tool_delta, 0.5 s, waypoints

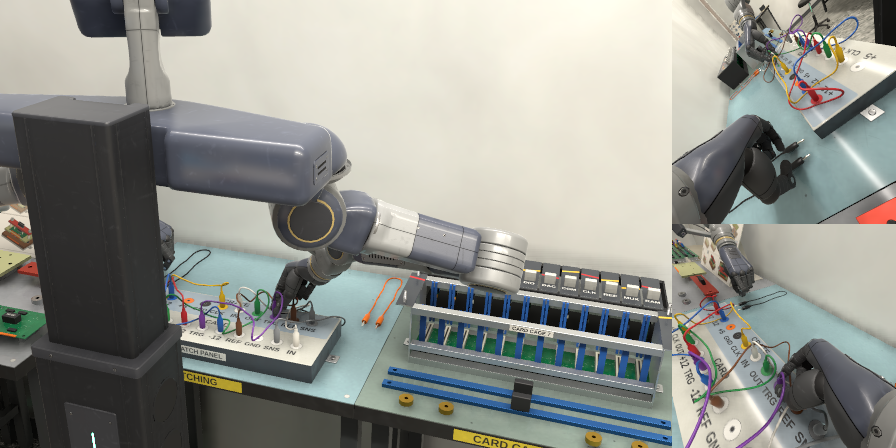R -110 726 1278, -50 85 -15, -21 5 98, 0, tips 13 38 124, 17 57 125, 6 44 64, -10 42 58, -22 42 52. L -397 746 1476, 4 100 -1, -93 4 36, 6, tips 17 -32 107, 18 -62 108, 6 -44 74, -10 -40 66, -22 -39 59. Base. Camera 787, 0 39 92, 100 -1 0

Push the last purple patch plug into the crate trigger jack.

R499500502501499501513t502489501i498509501m500499509r500499507l501497507 L519500541507501508501t500500500i501500500m500500499r500500500l500500499 B500500500
